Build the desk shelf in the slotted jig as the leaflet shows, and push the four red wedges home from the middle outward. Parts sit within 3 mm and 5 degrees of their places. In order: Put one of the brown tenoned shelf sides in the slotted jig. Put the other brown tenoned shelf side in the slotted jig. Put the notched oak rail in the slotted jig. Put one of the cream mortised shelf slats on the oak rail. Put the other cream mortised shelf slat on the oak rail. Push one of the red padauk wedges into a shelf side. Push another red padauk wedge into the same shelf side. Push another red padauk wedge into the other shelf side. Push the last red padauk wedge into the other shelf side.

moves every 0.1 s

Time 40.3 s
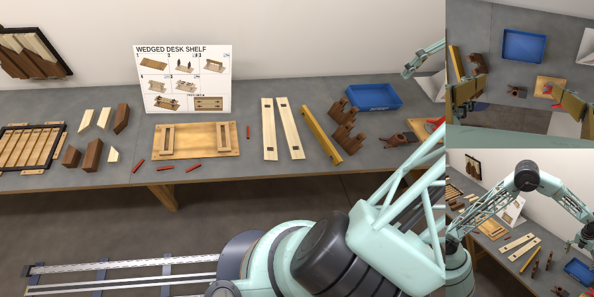C559 R692631407500600500600500508176e627480334

R500500500500500500460
R492502500500499500460
R480506499500497500460
R465510498500494500460
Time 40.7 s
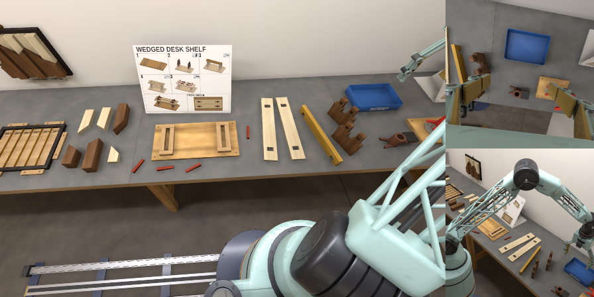C559 R687632407500600500599500511152e625479334

R453513498500490500460
R445515498500487500460
R442516498500486500460
R443516498500486501460
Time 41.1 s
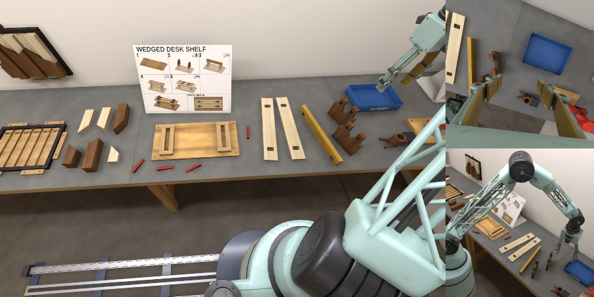C559 R667638406501600500596499527101e615474335

R445517497499486501460
R451518498499488502460
R457517498500490502467
R466517499500493502500
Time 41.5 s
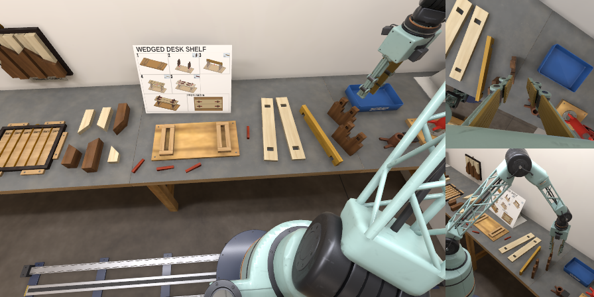C559 R644646405501600500589499545040e605471339

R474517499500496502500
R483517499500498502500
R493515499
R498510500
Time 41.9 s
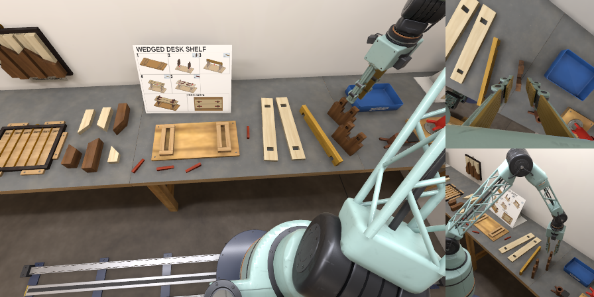C559 R638652404501600500588499547039e603473342

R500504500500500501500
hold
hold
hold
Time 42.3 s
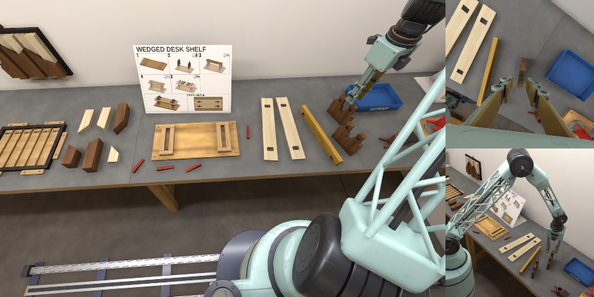C559 R638653404500600500588500547039e604474343

hold
hold
hold
R498501512500501500500
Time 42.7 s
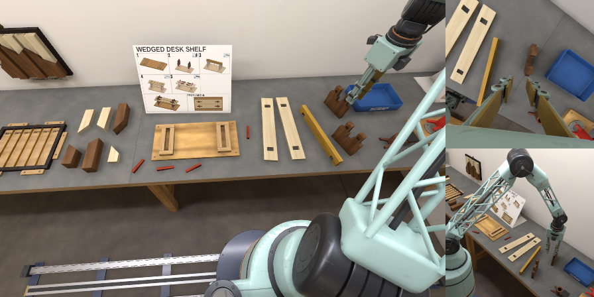C559 R638653405500600500588500547039e604474343

R496501524
R494501534499502500500
R494500535500503500500
R495500532500503500500
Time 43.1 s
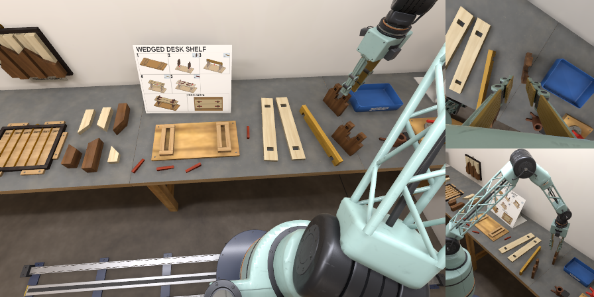C559 R635654418500600499590501544039e602478349

R496501527501502500500
R497500520
R498500514502501500500
R499500507501501500500
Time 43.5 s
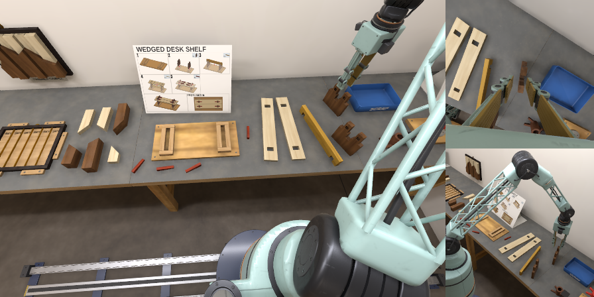C559 R634654426500600499591501542039e601482354

hold
hold
R500500500
R500501500
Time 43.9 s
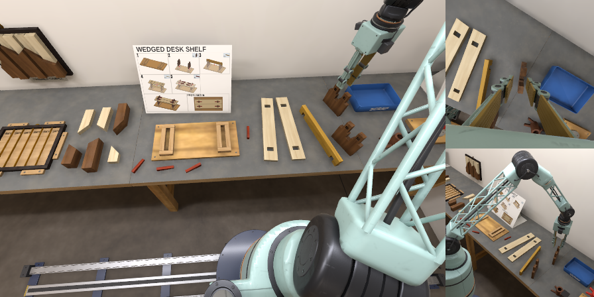C559 R634654426500600499591501542039e601482354

R502507500
R504514500501501500500
R505519500
R505520499
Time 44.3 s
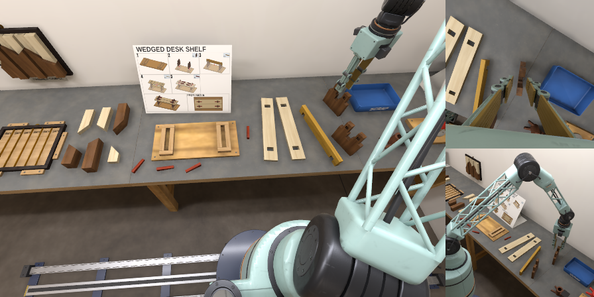C559 R635659426500600500591500541039e602485356

R504521499
R503523500500501499500
R501522500
R500523500
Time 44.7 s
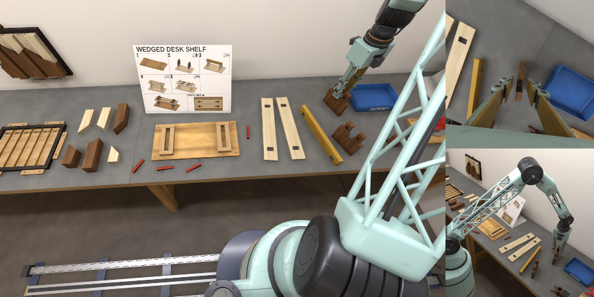C559 R637669426500600500591500540039e605490360

R500521500501500500500
R500520499
R500516500
R500512500
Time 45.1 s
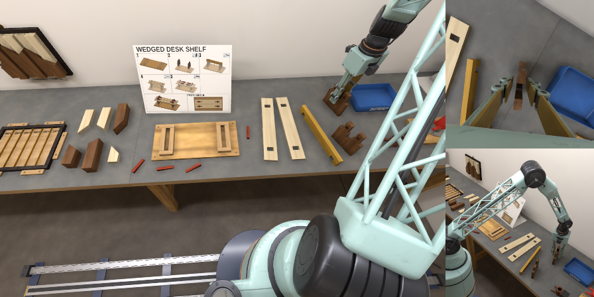C559 R637677426500600500591500540039e607495364

R500506500
hold
hold
R500500499500500500469
hold
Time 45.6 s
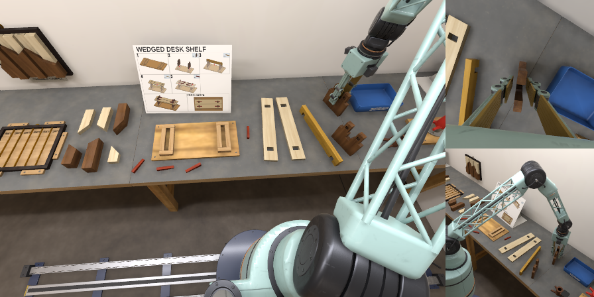C559 R637678426500600500591500540039e608496365

R500500500
hold
hold
hold
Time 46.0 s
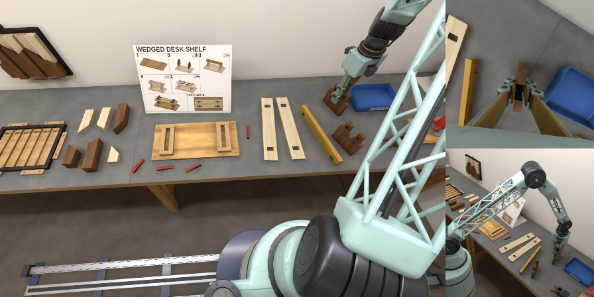C559 R637678426500600500591500540017e608496365

hold
hold
R500486500
R499472500
R493461498
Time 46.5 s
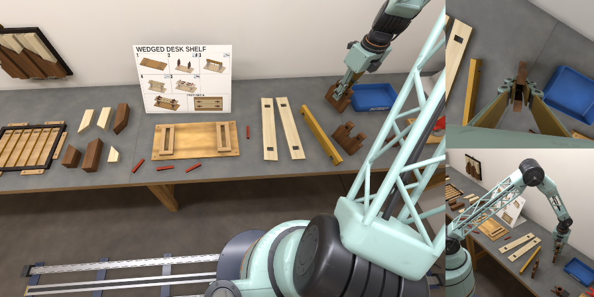C559 R636670426500600501591500540017e606493362

R485460496
R468467492499501500500
R453476488499502500500
R442488485499502500500
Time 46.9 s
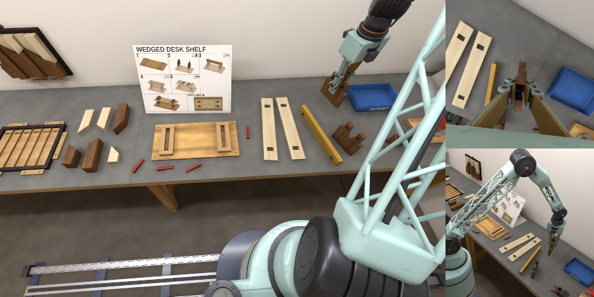C559 R621658422501600502592498539017e596481355

R438494484499502501500
R438499484499502502500
R438502485498503502500
R438502484499503502500
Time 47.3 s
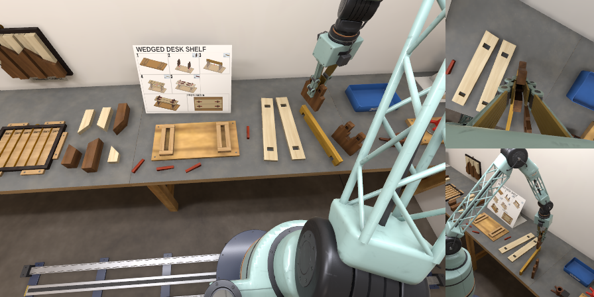C559 R599658416502600501593498536017e580474352

R437501484499503502500
R437501484499503502500
R437502484499503503500
R438502484499503503500
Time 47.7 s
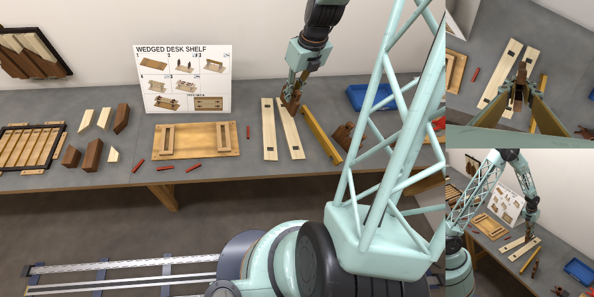C559 R569658408502600501595498531017e564470351

R438502484499503502500
R437502484499504502500
R437502484499504502500
R438501484499504503500
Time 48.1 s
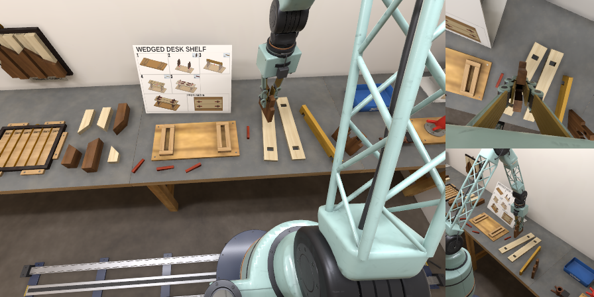C559 R543659401502600501597497525017e547468349

R437502485499504503500
R437502484499504502500
R437502484499503502500
R437502484499503503500
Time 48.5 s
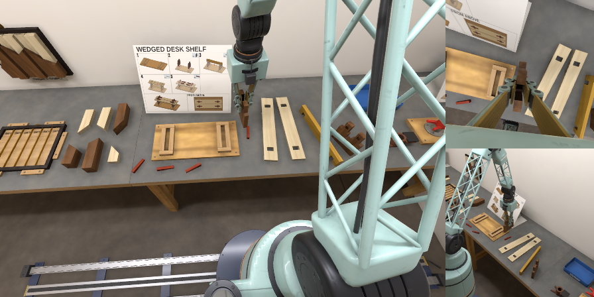C559 R517660394502600501598497520017e530468346

R438502484499504503500
R437502484499504503500
R437502484499503502500
R436502485499503502500
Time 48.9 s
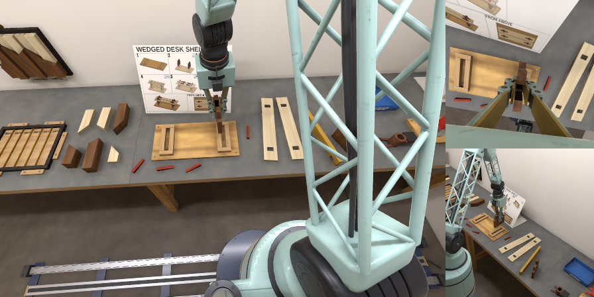C559 R494660388502600501599498515017e512469341

R437502485499503503500
R437502484500503503500
R437502484500503503500
R438503484
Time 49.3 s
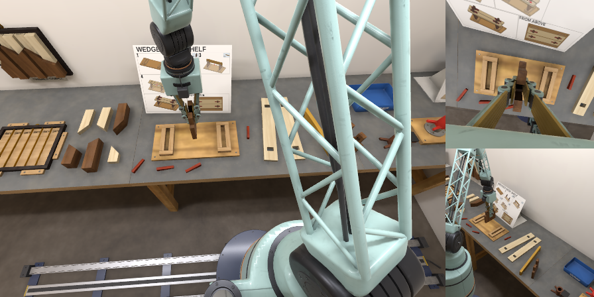C559 R465661380502600501599498510017e496471336

R440504485499502502500
R446505487
R453506489499502503500
R463510491
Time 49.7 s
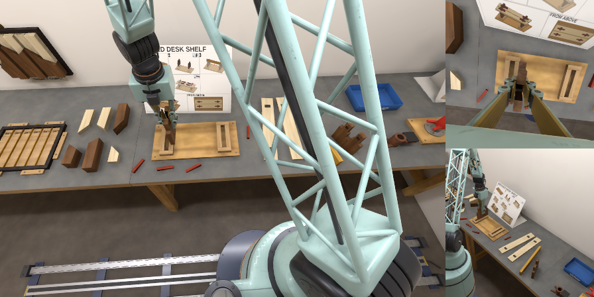C559 R444663374502600501600498507017e482475331

R471513493
R482513497500500502500
R492512499
R498508500
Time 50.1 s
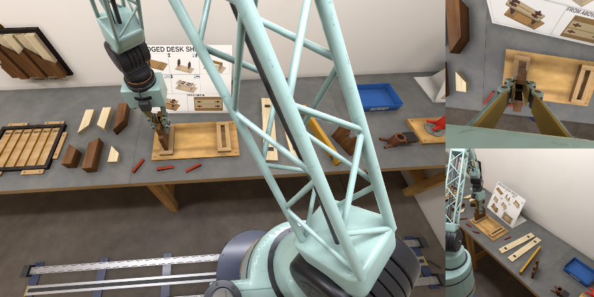C559 R438668373501600500600499507017e475479332

R500503500
hold
hold
hold
R500501501
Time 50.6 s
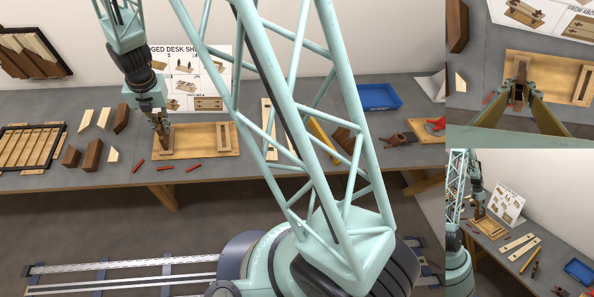C559 R438669373500600500600500507017e475480332

R500502501500501501500
R501502501
R501502500
R500503500
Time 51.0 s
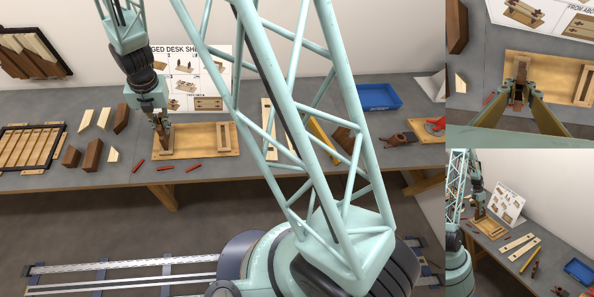C559 R438670373499600500600501506017e475480333

R500504500
R500504500
R500505500
R500506500
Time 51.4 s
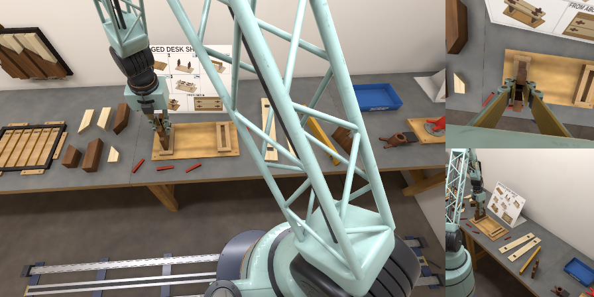C559 R438672373499600501600501507017e475481334

R499508501
R500508501
R500505500
R500503500
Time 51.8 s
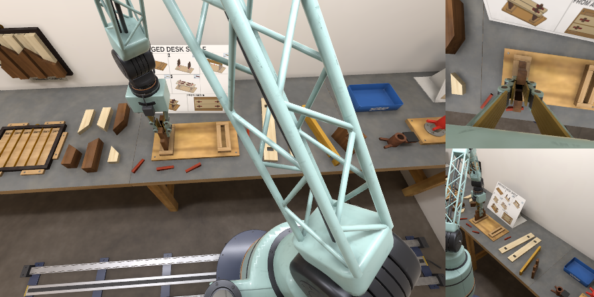C559 R438675373499600500600501507017e473483335

hold
hold
R500500500500500500518
R500500500
